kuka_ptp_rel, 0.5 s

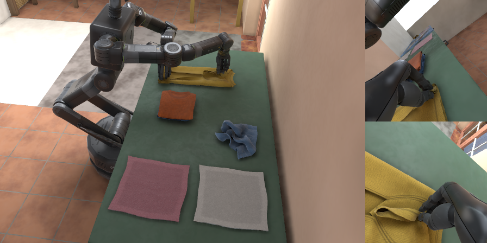R joints 96 -6 -81 32 95 -80 -50, 618 39 838, -2 -31 -95, 5 95 -31, 0, tips 16 38 125, 21 51 126, 4 46 124, -12 47 122, -28 48 109. L joints 56 37 -68 133 61 -46 -1, 298 -62 827, 2 -42 -91, -7 90 -42, 0, tips 15 -39 125, 21 -53 126, 8 -53 126, -13 -47 122, -27 -49 109. Torso joints 189. Base. Camera 600 -1527 1878, -9 73 -68, 99 14 2

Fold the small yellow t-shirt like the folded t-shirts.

L: PTP_REL {A1 0.02, A2 -0.41, A3 -0.05, A4 -0.10, A5 -0.32, A6 -0.20, A7 0.30}
L: GRIP(0.5)
